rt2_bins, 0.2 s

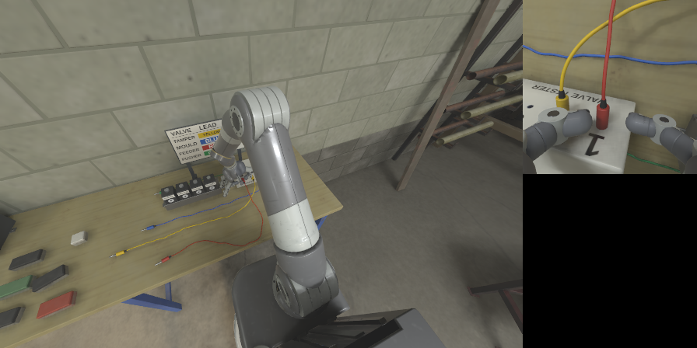R 614 25 89, 14 -25 -96, -7 96 -26, 34, tips 0 -30 157, 30 113 167, 0 27 160, -30 113 167. Base. Camera 13 129 833, 62 -23 -75, -34 -94 0

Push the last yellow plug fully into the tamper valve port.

0 113 153 131 131 129 142 198 128 128 128 128 134 123 128 128 128 128 134 123 128 128 128
